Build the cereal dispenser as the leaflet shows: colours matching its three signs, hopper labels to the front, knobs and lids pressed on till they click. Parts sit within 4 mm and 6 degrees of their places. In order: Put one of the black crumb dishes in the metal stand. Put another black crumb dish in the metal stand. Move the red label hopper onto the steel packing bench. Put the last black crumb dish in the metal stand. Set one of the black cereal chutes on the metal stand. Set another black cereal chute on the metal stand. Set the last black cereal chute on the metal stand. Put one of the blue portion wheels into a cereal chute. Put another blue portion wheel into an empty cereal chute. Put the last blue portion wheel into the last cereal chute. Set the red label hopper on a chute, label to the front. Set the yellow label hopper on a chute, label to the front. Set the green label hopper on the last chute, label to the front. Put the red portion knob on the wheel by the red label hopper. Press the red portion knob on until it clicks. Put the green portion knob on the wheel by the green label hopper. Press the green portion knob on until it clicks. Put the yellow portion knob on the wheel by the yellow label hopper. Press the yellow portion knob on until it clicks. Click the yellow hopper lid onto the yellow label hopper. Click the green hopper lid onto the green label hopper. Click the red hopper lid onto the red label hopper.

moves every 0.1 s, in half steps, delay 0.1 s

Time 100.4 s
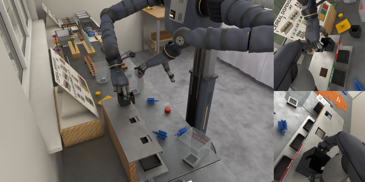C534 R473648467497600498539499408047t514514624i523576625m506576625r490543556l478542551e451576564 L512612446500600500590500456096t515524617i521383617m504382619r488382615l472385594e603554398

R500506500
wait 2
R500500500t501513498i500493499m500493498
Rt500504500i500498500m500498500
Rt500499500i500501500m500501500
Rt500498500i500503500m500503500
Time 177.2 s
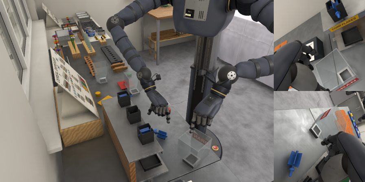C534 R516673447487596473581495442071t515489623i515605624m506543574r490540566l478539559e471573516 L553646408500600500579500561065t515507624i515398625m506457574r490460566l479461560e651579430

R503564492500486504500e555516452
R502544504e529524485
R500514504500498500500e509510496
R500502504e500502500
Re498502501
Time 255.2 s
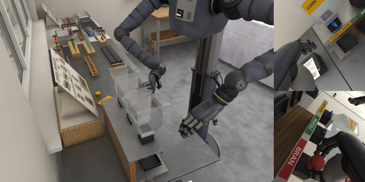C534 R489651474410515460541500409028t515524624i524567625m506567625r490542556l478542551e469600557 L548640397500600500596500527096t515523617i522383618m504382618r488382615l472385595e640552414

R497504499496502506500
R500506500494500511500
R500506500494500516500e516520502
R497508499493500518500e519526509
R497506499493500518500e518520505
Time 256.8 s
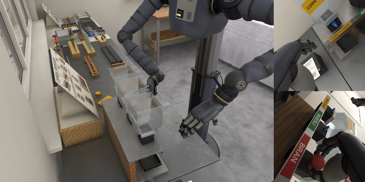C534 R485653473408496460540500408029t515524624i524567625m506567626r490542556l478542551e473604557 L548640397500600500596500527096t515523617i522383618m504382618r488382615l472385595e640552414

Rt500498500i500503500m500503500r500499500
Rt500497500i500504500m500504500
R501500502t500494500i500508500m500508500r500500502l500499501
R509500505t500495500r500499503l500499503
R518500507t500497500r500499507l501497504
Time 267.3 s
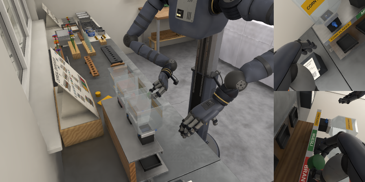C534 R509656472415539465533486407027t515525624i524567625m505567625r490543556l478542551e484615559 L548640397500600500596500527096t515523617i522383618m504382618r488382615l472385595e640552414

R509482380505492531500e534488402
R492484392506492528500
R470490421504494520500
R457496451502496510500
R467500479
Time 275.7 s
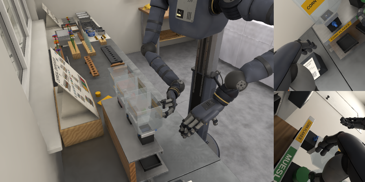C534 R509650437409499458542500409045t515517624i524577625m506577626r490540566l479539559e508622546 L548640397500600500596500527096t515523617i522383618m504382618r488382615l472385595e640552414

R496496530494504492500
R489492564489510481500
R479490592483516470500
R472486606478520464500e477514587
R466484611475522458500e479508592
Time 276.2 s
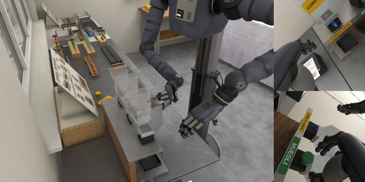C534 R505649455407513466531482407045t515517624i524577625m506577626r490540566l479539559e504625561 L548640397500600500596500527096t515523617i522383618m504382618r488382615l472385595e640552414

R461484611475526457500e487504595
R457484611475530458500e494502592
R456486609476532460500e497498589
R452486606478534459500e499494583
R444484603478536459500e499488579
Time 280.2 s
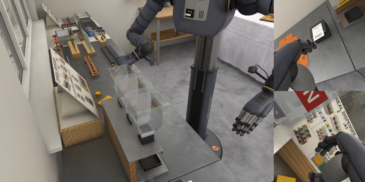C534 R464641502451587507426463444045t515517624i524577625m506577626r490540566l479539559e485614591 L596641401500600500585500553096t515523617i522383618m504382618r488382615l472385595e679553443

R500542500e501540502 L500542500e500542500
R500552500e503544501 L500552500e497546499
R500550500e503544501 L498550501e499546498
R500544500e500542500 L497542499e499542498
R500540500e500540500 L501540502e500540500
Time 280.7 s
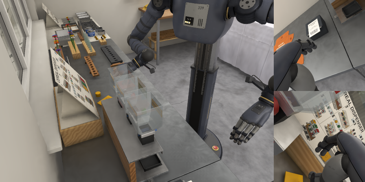C534 R464653502451587507426463444045t515517624i524577625m506577626r490540566l479539559e485626592 L596654401500600500585500553096t515523617i522383618m504382618r488382615l472385595e679565443

R500538500e500540500 L500536500e501538502
R500528500e497538499 L501530502e503536503
R500512500e495526498 Le503522503
hold
L500498500
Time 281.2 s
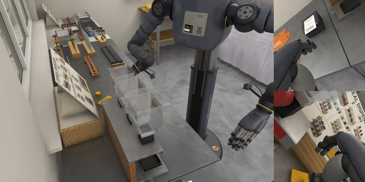C534 R464659502451587507426463444045t515517624i524577625m506577626r490540566l479539559e485633591 L596659401500600500585500553096t515523617i522383618m504382618r488382615l472385595e679572443

hold
hold
R479506522493512494500t500496500i500504500m500504500
R455512546488526488500t500493500i500507500m500507500
R438516564484538483500t500494500i500506500
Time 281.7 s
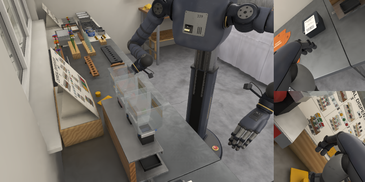C534 R460660507456589507419464453052t515514624i524580625m506580626r490540566l479539559e485632595 L596659401500600500585500553096t515523617i522383618m504382618r488382615l472385595e679571443

R429518572481546482500e501480543
R426518576480550480500e500480539
R425518574480552480500e504484533
R427520573482552479500e506490524
R426524571484552479500e506496515
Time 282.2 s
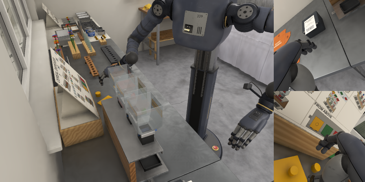C534 R441666526477597506403477500058t515511624i524583625m506584626r490540566l479539559e486627605 L596659401500600500585500553096t515523617i522383618m504382618r488382615l472385595e679571443

R426528570487552480500e504502505
R427534567489552479500e503506492
R428546555490548478500e499512478
R435556541492542482500e497516469
R460562524495526489500
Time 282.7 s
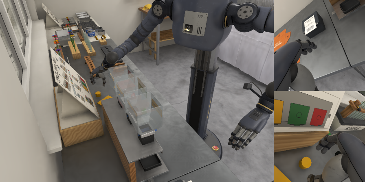C534 R423677542498600500411498545058t515511624i524583625m506584626r490540566l479539559e486629602 L596659401500600500585500553096t515523617i522383618m504382618r488382615l472385595e679571443

R484558509498510496500
R498536501
hold
hold
hold
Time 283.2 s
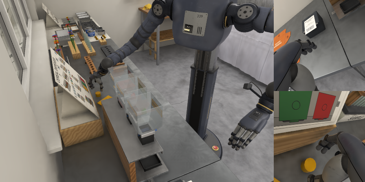C534 R421685543500600500413500549058t515511624i524583625m506584626r490540566l479539559e487631599 L596659401500600500585500553096t515523617i522383618m504382618r488382615l472385595e679571443

R500528500t500506500i500496500m500495500
R498552501i500495500
R500552500t500506500i500495500m500495500
R500534500501502502500t500504500i500495500m500494500
R503516501t500504500i500495500m500494500
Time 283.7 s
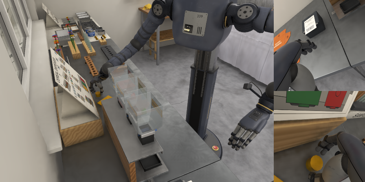C534 R421694543500600500413500549046t515517624i524578625m506577626r490540566l479539559e489634597 L596659401500600500585500553096t515523617i522383618m504382618r488382615l472385595e679571443

Rt500504500i500495500m500494500
Rt500504500i500495500m500494500
R498500501t500504500i500495500m500494500
Rt500504500i500495500m500494500
Rt500504500i500495500m500494500
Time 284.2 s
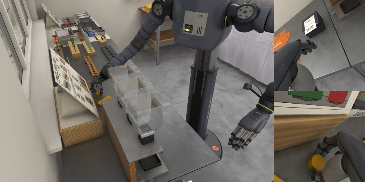C534 R421695543499600500413499549033t515522625i524570625m506569626r490540566l479539559e489634597 L596659401500600500585500553096t515523617i522383618m504382618r488382615l472385595e679571443

Rt500499500i500495500m500499499
Ri500498500m500500499
Rt500510498i499498499m500495498
R502496499500498500500t501520495i499495498m499490497r500500497l500500498
R507472497501496502500t501519496
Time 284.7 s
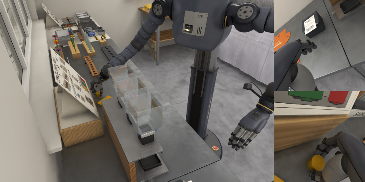C534 R421695543499600500413500549029t515523624i523567625m506567625r490540565l479540559e489634597 L596659401500600500585500553096t515523617i522383618m504382618r488382615l472385595e679571443

R518444490500490504500t501516496i499494498r500500497l501500497e495484528
R545430474498474512500i499494499m500491497r500500497e502480545
R575434456497460519500t501517496i499493499m500490497l501501498e515482550
R597448442498452525500t501519495i499492498m500489496r500500497l500500498e524488544
R605460435499450527500t501521495i499491498m500488496l500500498e523494533
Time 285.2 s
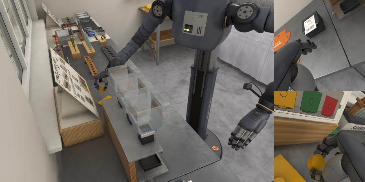C534 R435679535486599497404487524028t515524624i523567625m506567625r490540561l479540555e492630607 L596659401500600500585500553096t515523617i522383618m504382618r488382615l472385595e679571443

R608472433499450527500t501522494r500501497l500500498e524502520
R608478431501450528500r500501497l500501498e524508509
R609482431505450531500l500501498e523514497
R609482431505452533500e523520488
R607482429505454533500r500501499l500501499e524524479
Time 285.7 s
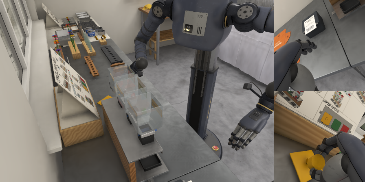C534 R463672516463592488410461480028t515524624i523567625m506566625r490541557l478541552e498633608 L596659401500600500585500553096t515523617i522383618m504382618r488382615l472385595e679571443

R604482428508454534500e523528473
R602484423512454536500e523530462
R597484418512456538500r500501499e522532451
R589484413515458539500e519532439
R579484407517460538500e515532430
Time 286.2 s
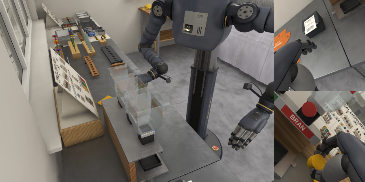C534 R489667494440577478444440443028t515524624i523567625m506566625r490542556l478542551e504641596 L596659401500600500585500553096t515523617i522383618m504382618r488382615l472385595e679571443

R572482399519464540500e511528419
R566482395521466539500
R559482391522466541500
R557482390524468540500
R557482390526472539500t500521494m500488495r499501500e509506400
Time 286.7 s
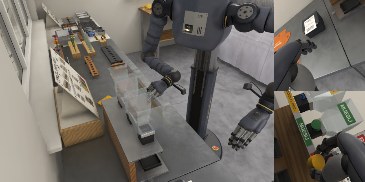C534 R506661466423556470489442420028t515524624i523567625m506566625r490542556l478542551e508647572 L596659401500600500585500553096t515523617i522383618m504382618r488382615l472385595e679571443

R554482389528474538500e509500396
R552482388530474539500e514492396
R552482388532476538500e520486395
R547482388533478540500e523476392
R542482386533480540500e512462383
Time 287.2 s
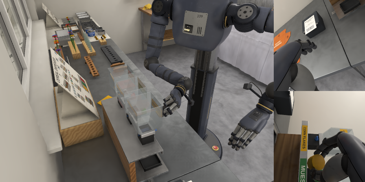C534 R520655436413533464526469408028t515524624i523566625m506566625r490543556l478542551e513645544 L596659401500600500585500553096t515523617i522383618m504382618r488382615l472385595e679571443

R524484389534482538500e488442377
R502486399532484534500e470428382
R474492424523490523500e458432414
R458496453511496510500e455446447
R465500480e469470479
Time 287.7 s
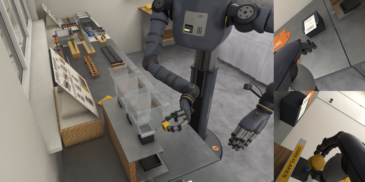C534 R519651412410518460540500408028t515524624i523566625m506566625r490543556l478542551e506629518 L596660401500600500585500553096t515523617i522383618m504382618r488382615l472385595e679572443

hold
hold
hold
hold
R494498501501502497500
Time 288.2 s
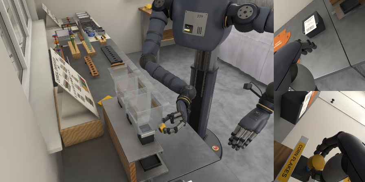C534 R517651412410518460540499409028t515524624i523566625m506566625r490543556l478542551e505627517 L596659401500600500585500553096t515523617i522383618m504382618r488382615l472385595e679571443

R489498500501506497500
R488496498500506500500e500490489
R493498499500506500500e497488488
R492498497e493488490
R495500498e492490492
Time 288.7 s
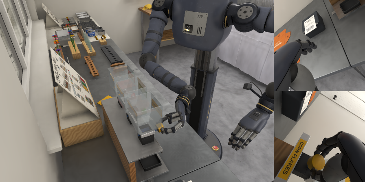C534 R515651411409520464536500407028t515524624i523566625m506566625r490543556l478542551e504625515 L596659401500600500585500553096t515523617i522383618m504382618r488382615l472385595e679572443

R495502498
R496504500498500501500
R498504501496500506500
R500506500495500513500
R500508500493500518500
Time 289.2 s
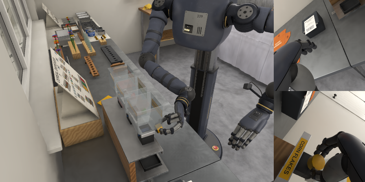C534 R514652411408514464536499407028t515524624i523566625m506566625r490543556l478542551e505625514 L596659401500600500585500553096t515523617i522383618m504382618r488382615l472385595e679571443

R497506499493500518500
R496504500494500516500
R493502499494500511500e508506503
R490502498
R489500496499500503500t500519495i499493498m499489496l500500499
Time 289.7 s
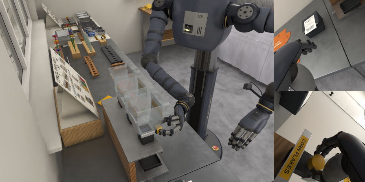C534 R513653411407501464536498407028t515524624i523566625m506566625r490543556l478542551e507626514 L596659401500600500585500553096t515523617i522383618m504382618r488382615l472385595e679572443

R487498495t499515497i500495499m500491497
R489498496
hold
hold
hold
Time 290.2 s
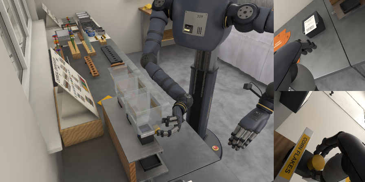C534 R511652410407501464536499407028t514523625i524566625m507566625r489543556l478542550e506625514 L596659401500600500585500553096t515523617i522383618m504382618r488382615l472385595e679572443

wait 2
R497502499
Rt501516496
Rt502517496m499490496
Rt502519495i499494498m499489496
Rt502520495i499493498
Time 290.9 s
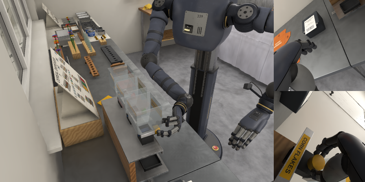C534 R511652410407501464536499407028t514523624i524566625m506566625r489543556l478542550e507625514 L596659401500600500585500553096t515523617i522383618m504382618r488382615l472385595e679572443

Rt502518496i499494498m500490496
Rt501507499i499497500m500496499
R498500501t500499500i500501500m500501500
Rt500498500i500502500m500502500
Rt499497500i500503500m500503500
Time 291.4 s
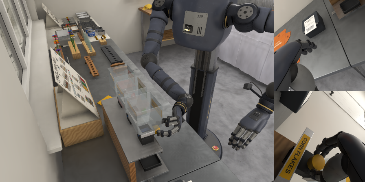C534 R511652410407501464536499407031t515522625i524567625m506568626r489543556l478542550e506626514 L596659401500600500585500553096t515523617i522383618m504382618r488382615l472385595e679572443

Rt500496500i500504500m500504500
Rt500494500i500508500m500509500r500498503l501499503
R510498502t500496500i500507500m500507500r500499503
R518498507t500498500r500498506l501498506
R524500509r500500504l500499503
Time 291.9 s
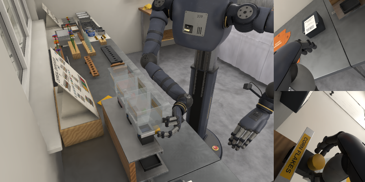C534 R512652410407501464536499407045t514516625i524576625m506576626r490542559l478541553e507626514 L596659401500600500585500553096t515523617i522383618m504382618r488382615l472385595e679572443

R522500510t501501500
R519496494r500500502l500500502
R517490475r500500502
R513488466
R508490468r500500502l501500502
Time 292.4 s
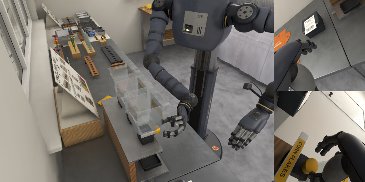C534 R517651408407500464536499407045t515517625i524576625m506577626r490541564l478539557e512625511 L596659401500600500585500553096t515523617i522383618m504382618r488382615l472385595e679572443

R499494478
R492498491
R485508496r500499501
R478514494
R473520492
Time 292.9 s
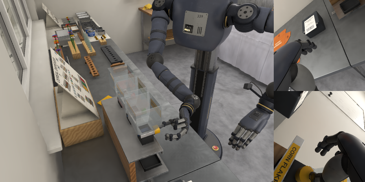C534 R517650404407500464536498407045t511516624i524576625m506577626r490541566l479539559e515623509 L596659401500600500585501553096t515523617i522383618m504382618r488382615l472385595e679572443

R466526491t506501500
R460528489t510501501
R454530490t515503501e489490494
R455524491t518504502 L492502497
Rt521505502
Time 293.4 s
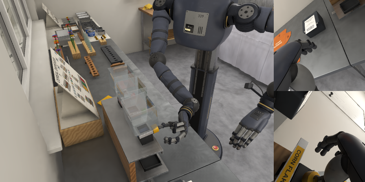C534 R516654402407499464536499407048t503514623i524576625m506577626r490540566l479539559e517622507 L597659402499600500585501553096t515523617i522383618m504382618r488382615l472385595e680572443

R466508497t523506502 L489502496
R476498500t525506501
R484494503t525506501
R488492503t523506500
R492494501t518505499 L498500496
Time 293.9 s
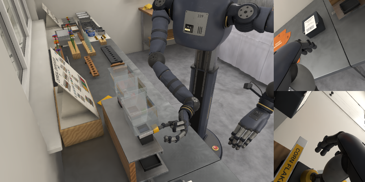C534 R517652404406500465535499406044t519518624i524576625m506577626r490540566l479539559e515622508 L596659401500600500585501552096t515523617i522383618m504382618r488382615l472385595e679572443

R495494502t509503499
R502496504t503501500
R509500505t499500500
R518500507t494498501 L501500502
R526500510500498500500t487497501e503496497 L503500501
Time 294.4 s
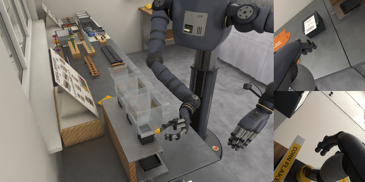C534 R518651405407501464536499407041t530520624i524576625m506577626r490540566l479539559e515623509 L595659401500600500585500552096t515523617i522383618m504382618r488382615l472385595e679571443

R521500508t487497500
hold
R499500503t496499500
hold
L498500501
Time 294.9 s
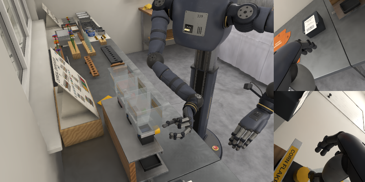C534 R522650406407501463537499407045t516517624i524576625m506577626r490540566l479539559e515622509 L596659401500600500585500553096t515523617i522383618m504382618r488382615l472385595e679571443

hold
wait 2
R500500500
hold
hold
R498502531505500496500t499496500i500504500m500504500
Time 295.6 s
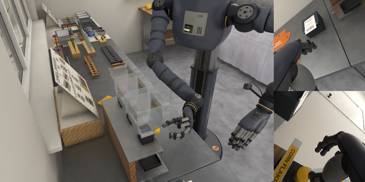C534 R522650406407501463537499407045t516517625i524576625m506577626r490540566l479539559e515622509 L596659401500600500585500553096t515523617i522383618m504382618r488382615l472385595e679571443

R492506567509500490500
R479510597515500485500
R470510611520498480500e411524576
R464510618523498477500e407516582
R460510618524498474500e412510589
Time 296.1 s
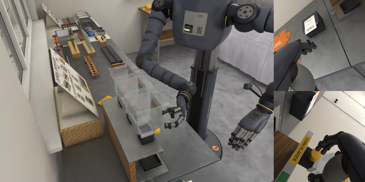C534 R516653431409520463539507408052t515513625i524580625m506581626r490540566l479539559e494629525 L596659401500600500585500553096t515523617i522383618m504382618r488382615l472385595e679571443

R455510616523496473500e416502593
R452510615525496472500e418490597
R447512615525496472500e422480602
R445512614526494469500e422466606
R444512612525494467500e422452612
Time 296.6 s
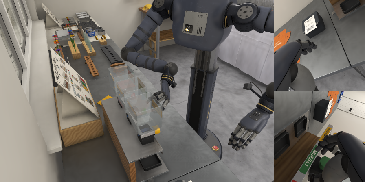C534 R504658461421551466547515413052t515513625i524580625m506581626r490540566l479539559e473625552 L596659401500600500585500553096t515523617i522383618m504382618r488382615l472385595e679571443

R443510610525492467500
R439510610527492466500
R434512609526490465500
R430512605523490464500
R426512600523490464500
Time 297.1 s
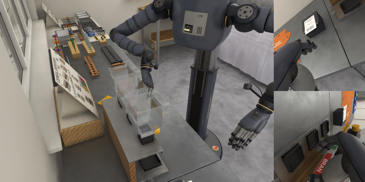C534 R489662490444579475560518422052t515513625i524580625m506581626r490540566l479539559e457603585 L596659401500600500585500553096t515523617i522383618m504382618r488382615l472385595e679571443

R427512582521490469500e483394582
R429510563518492472500e492414556
R429510553515494474500e499434542
R425512544513494475500
R425512537512494477500
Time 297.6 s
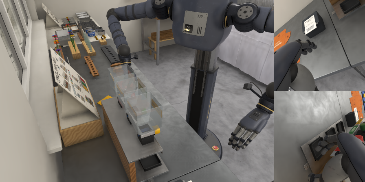C534 R471665508468593485570513429052t515513625i524580625m506581626r490540566l479539559e455582600 L596659401500600500585500553096t515523617i522383618m504382618r488382615l472385595e679571443

R424512535514494477500e503494512
R411520541515492474500e503514501
R399530544516490471500
R401542539515488469500
R417554530512490473500
